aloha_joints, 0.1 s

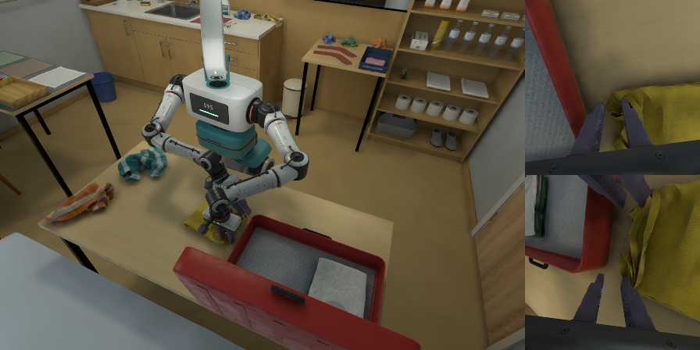R joints 75 -14 -89 78 73 -54 88, 351 310 48, 1 61 -79, 8 -79 -61, 30. L joints 86 51 -89 84 92 -94 -143, 489 321 40, -13 -1 -99, 7 -100 0, 30. Torso joints 261. Base. Camera 977 731 968, -64 -35 -69, -50 86 3
[1.495, 0.888, -1.548, 1.460, 1.609, -1.637, -2.503, 0.23, 1.316, -0.241, -1.555, 1.363, 1.276, -0.939, 1.540, 0.23, 0.261, 0.000, 0.000, 0.000]

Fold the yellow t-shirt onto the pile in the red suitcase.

[1.519, 0.890, -1.535, 1.466, 1.618, -1.670, -2.497, 0.23, 1.339, -0.237, -1.533, 1.383, 1.286, -0.967, 1.552, 0.23, 0.261, 0.000, 0.000, 0.000]
